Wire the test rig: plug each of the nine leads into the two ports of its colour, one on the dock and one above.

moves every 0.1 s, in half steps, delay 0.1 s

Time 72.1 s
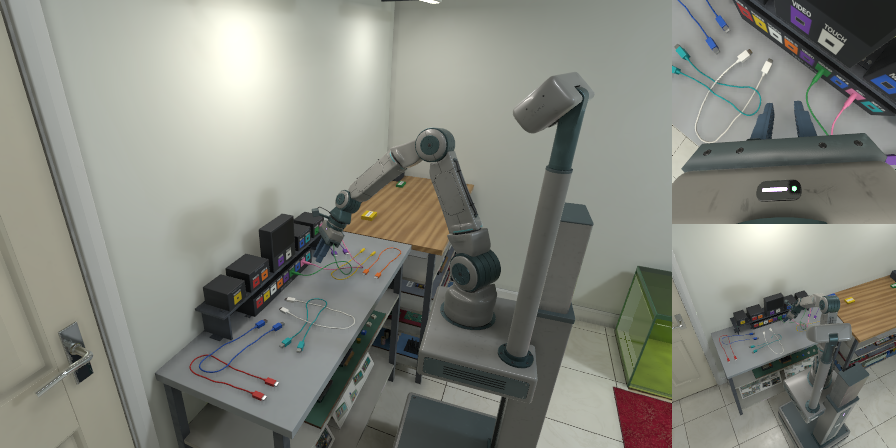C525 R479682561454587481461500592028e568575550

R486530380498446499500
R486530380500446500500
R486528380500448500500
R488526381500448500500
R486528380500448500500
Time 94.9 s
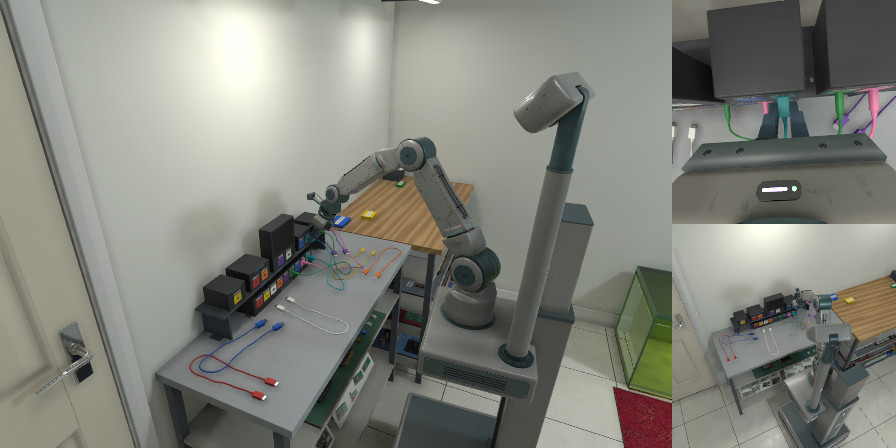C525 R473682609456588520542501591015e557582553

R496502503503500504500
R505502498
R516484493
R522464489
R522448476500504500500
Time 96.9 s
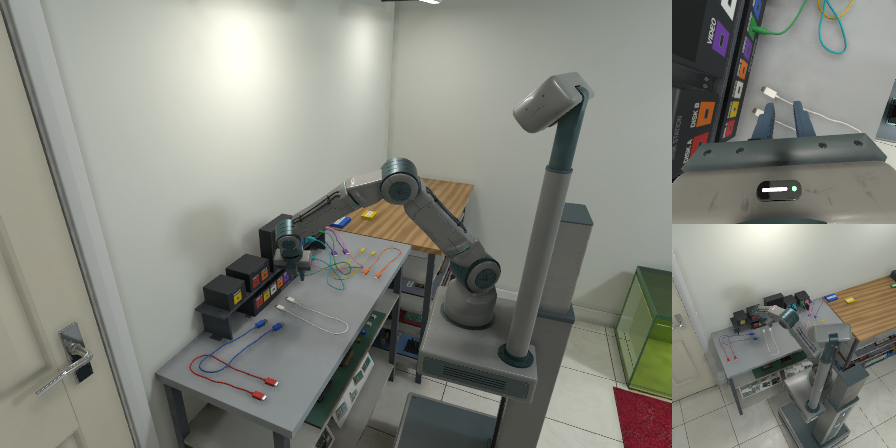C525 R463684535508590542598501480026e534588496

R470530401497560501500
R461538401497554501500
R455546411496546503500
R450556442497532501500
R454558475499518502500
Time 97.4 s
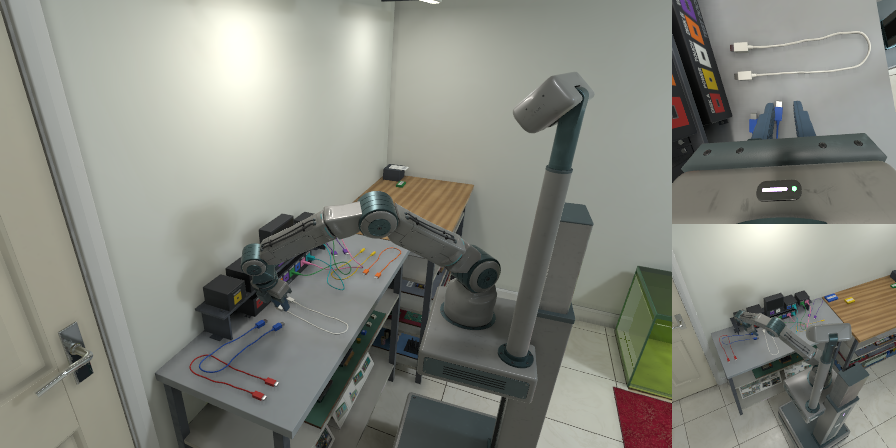C525 R452695511525591533579500439026e519608488

R471552498499508502500
R491538504
R500520504
R501506503
hold
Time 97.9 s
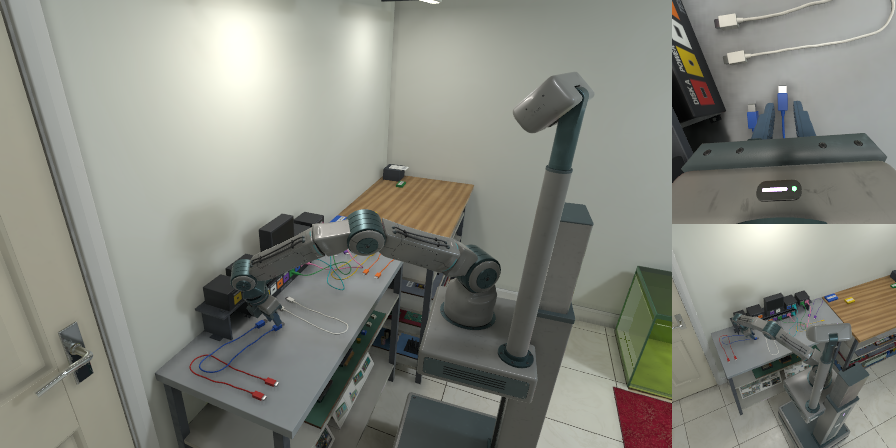C525 R449703511526591531577501436026e515616489

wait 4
R499498502
hold
hold
R503514504500508500500
R505526507499516497500
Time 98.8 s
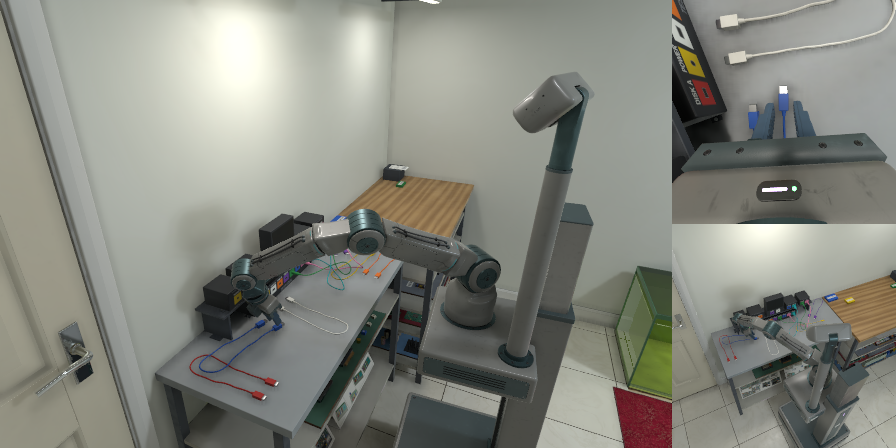C525 R448703511525592531576501435026e515617489

R504532509499514497500
R503530504500508500500
R500522500
R500516500
R500510500
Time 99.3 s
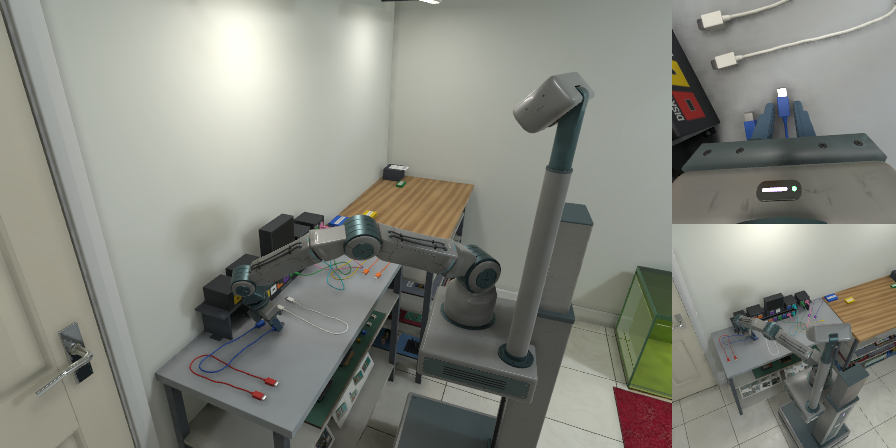C525 R449711512529591529570500429026e512621490

hold
R500502500500500500474
hold
hold
hold
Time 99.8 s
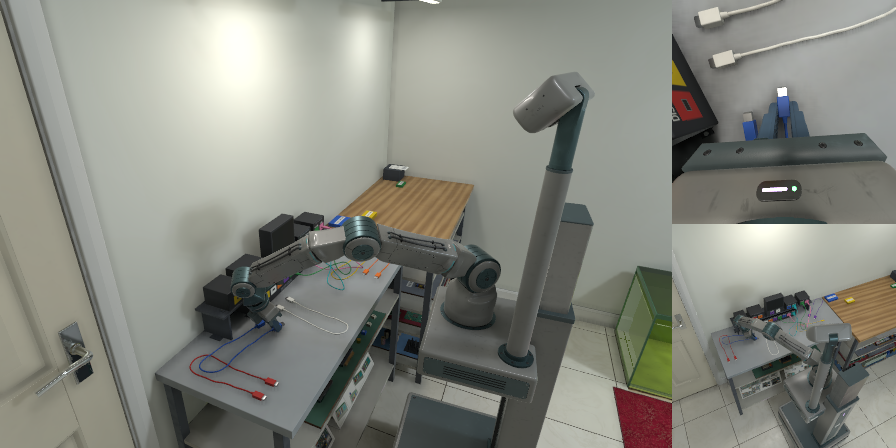C525 R449711512529591529570500429015e512621490

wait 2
R500478500
R501450498499500502500
R502420492495500504500
R504404484493498505500
R505392471487488511500
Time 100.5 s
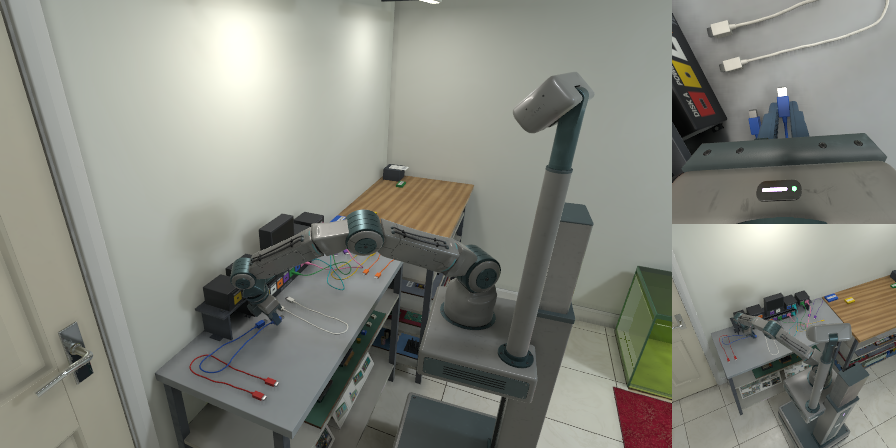C525 R449699511527593527570500429015e517612490

R507384458482476515500
R506382456480460516500
R501386457479448513500
R496390461479444509500
R492390468483442506500
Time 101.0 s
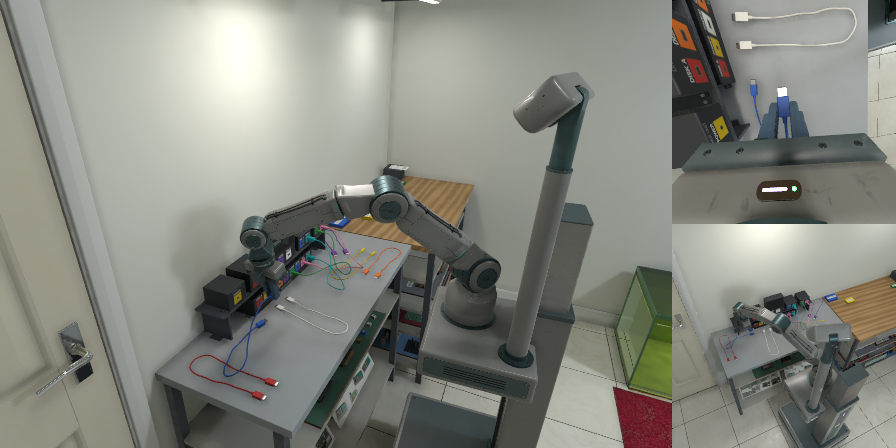C525 R450668500508598516590500456015e533590493

R485390473494440503500
R483390477505438498500
R480396478519442499500
R479402484529446502500
R480406487536448506500
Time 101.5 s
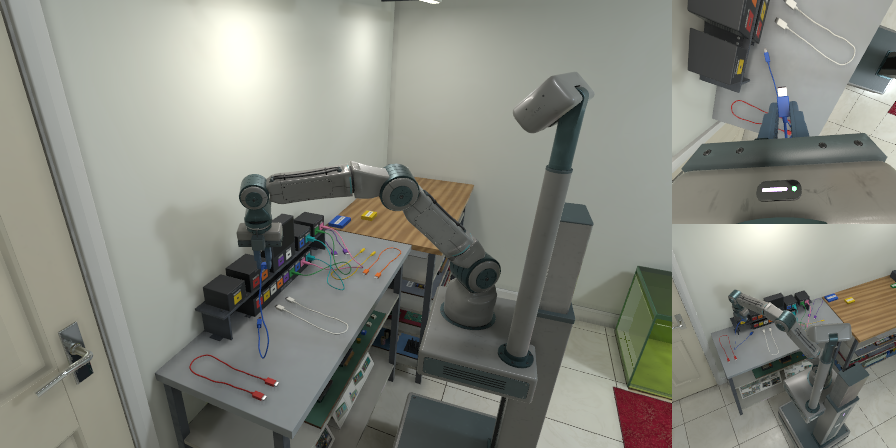C525 R446639494497598521600501510015e535588492

R480410491540450511500
R480412491540452515500
R481414494539454520500
R481414497538454523500
R481414497536454527500
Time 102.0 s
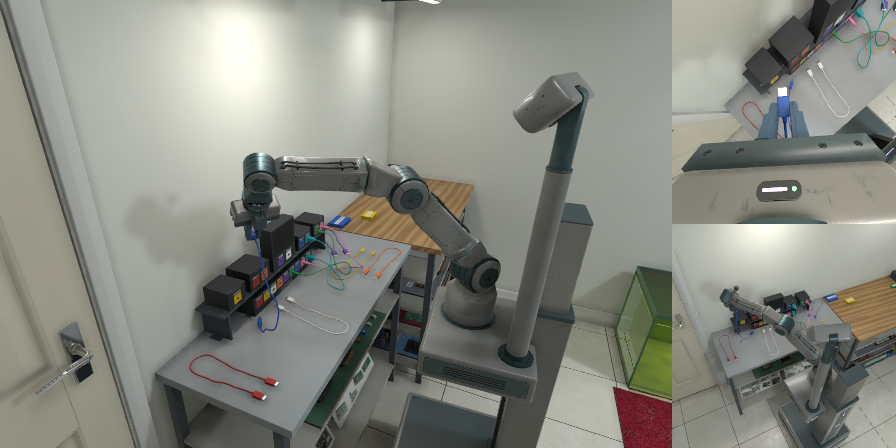C525 R441615491470583547585500553015e543583486

R480412498532454529500
R482410499527454529500
R485404503519456524500
R485402506511458517500
R488406509506468510500
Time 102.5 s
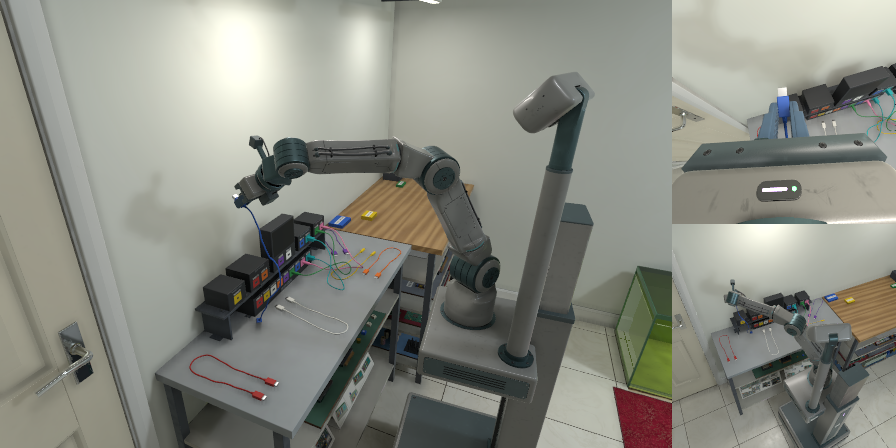C525 R436590491433559544555500583015e559572491

R494412511504478505500
R498416508501488503500
R501422507
R508448498
R516482491500500500500
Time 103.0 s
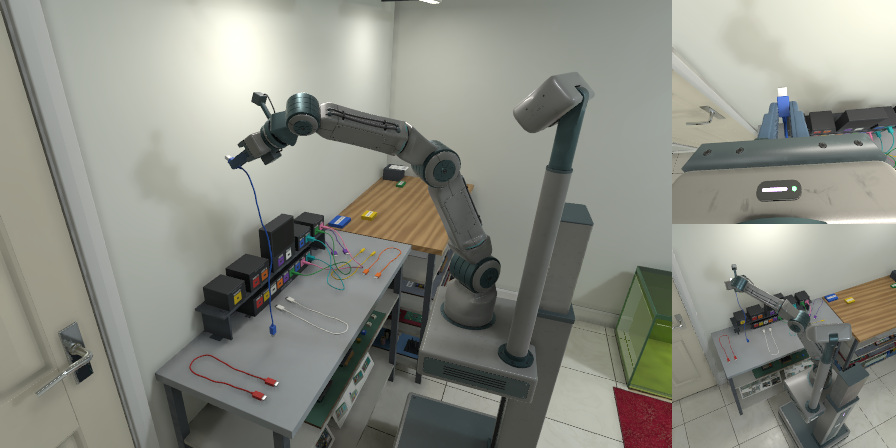C525 R435568493425556535543500590015e556573493

R520522484
R515558485
R507578499
R505582521499500497500
R509580546497500496500
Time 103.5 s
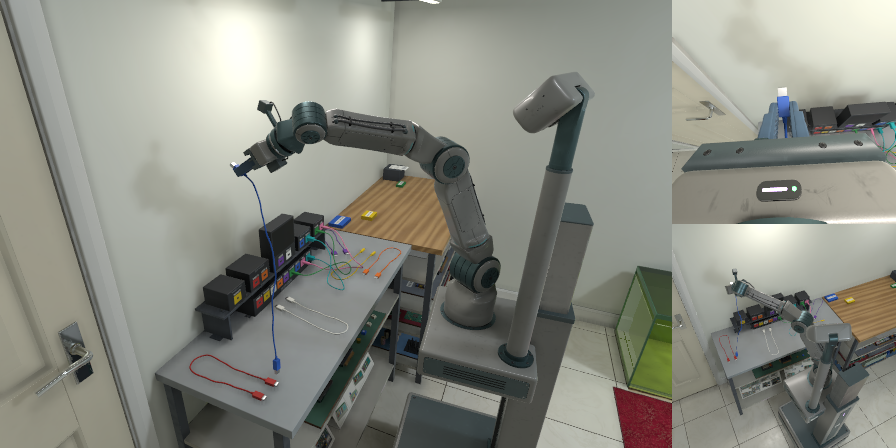C525 R438579491425556535543500590015e565568495

R512582561497500494500
R515588572495500488500
R520592580492500482500
R529590587488500475500
R537586589486500472500
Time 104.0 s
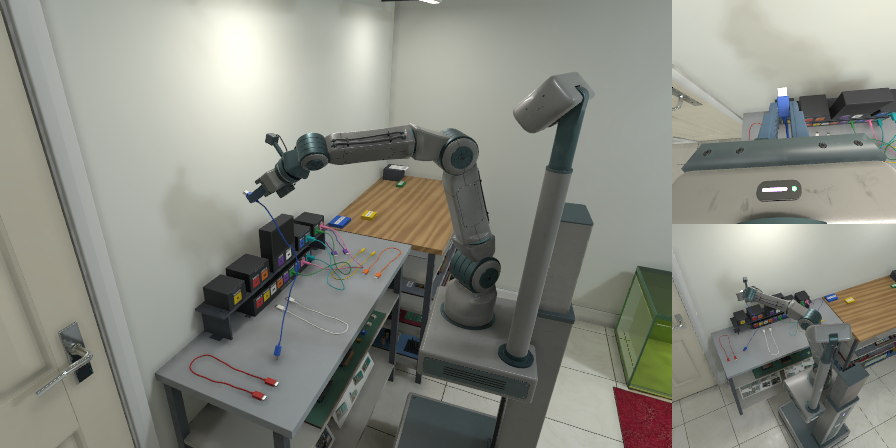C525 R442603509431565532543500590015e570566503

R545582589486500472500
R551580590488500473500
R554576592489500474500
R557572591488500475500
R560572590491500479500
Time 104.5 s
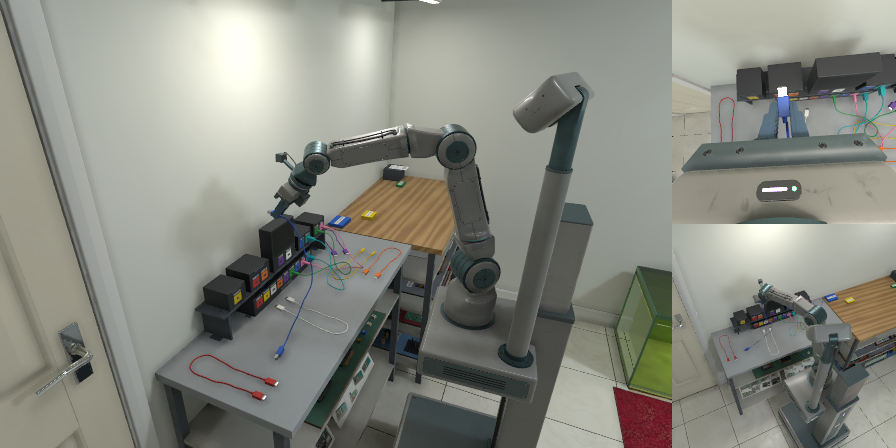C525 R456625534450583524543500590015e572565511

R562570591493500484500
R560570590493500487500
R558574589495500488500
R555582587498500492500
R549586584
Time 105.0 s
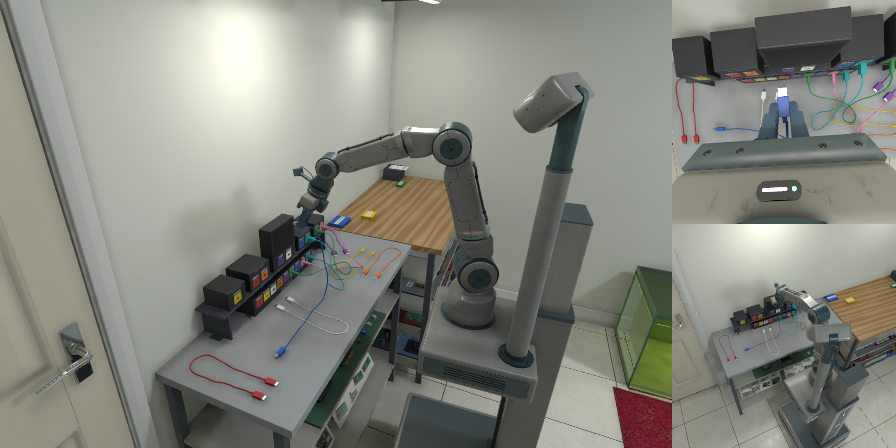C525 R471645558462591518542500591015e572565517

R542592578
R533600573
R519610561
R504618550498502499500
R487620543
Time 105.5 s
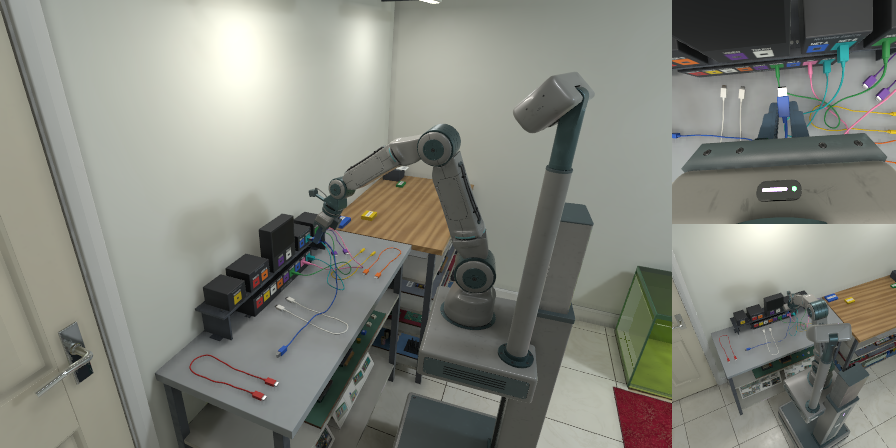C525 R480672577462591518542500591015e561570528

R476616539501500498500
R466600532
R458580522
R462558515
R473540512
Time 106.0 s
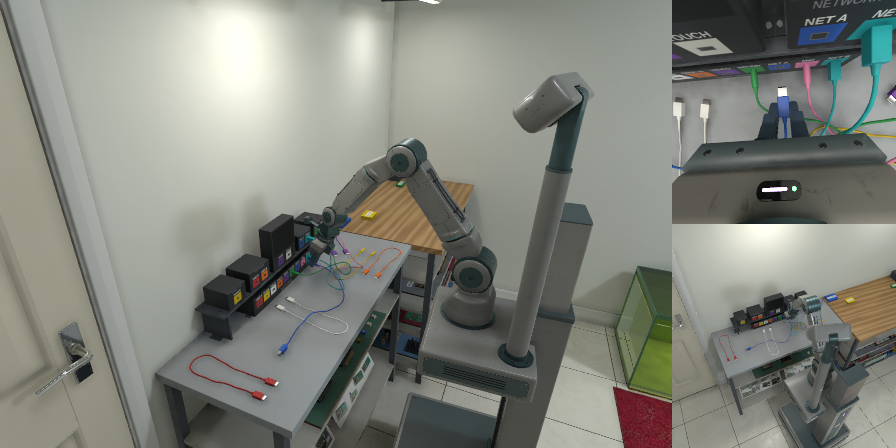C525 R472699586464592517543500590015e544584540

R487520507
hold
hold
hold
R498500499
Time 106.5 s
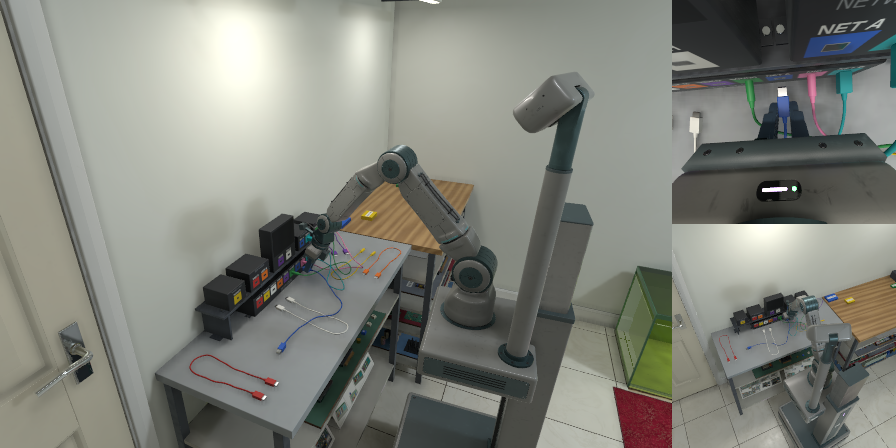C525 R469703587463591518543500590015e542586542

R496500500
R493500501
R492500502497500501500
R492498502
R491498504
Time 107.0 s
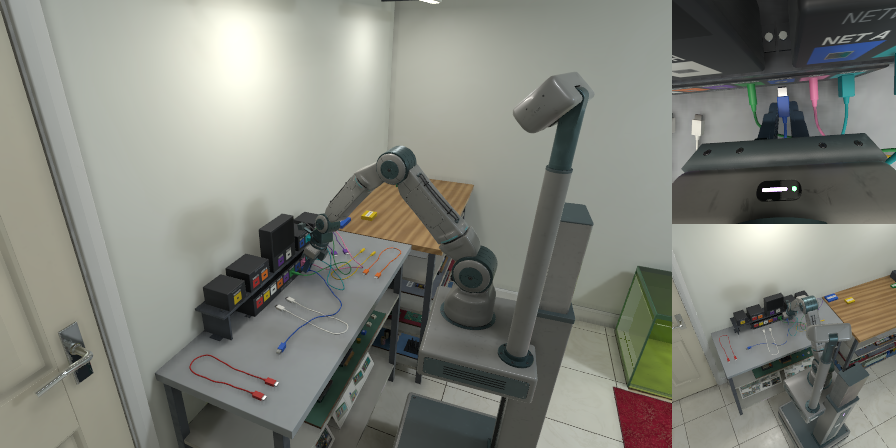C525 R468703588463591517543501590015e541587542

R489500503
R491500504
R491500504
R491500504
R488500505
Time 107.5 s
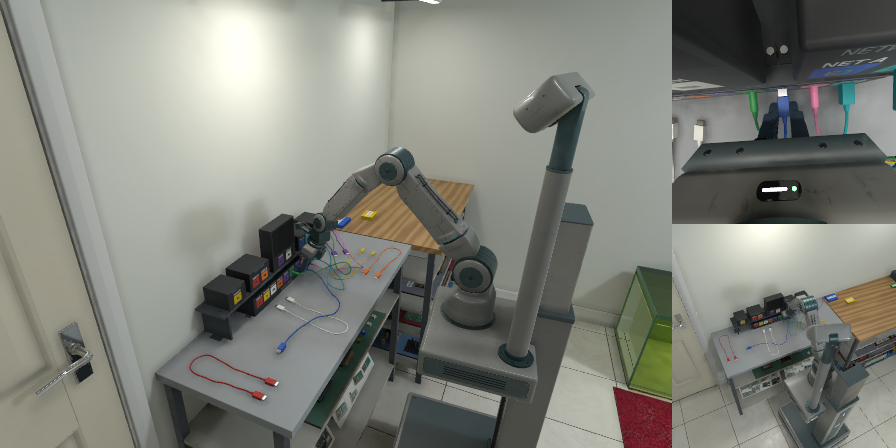C525 R466703588463592516543501590015e540588543

R487500507
R485500506
R482500508
R481500510
R478502511
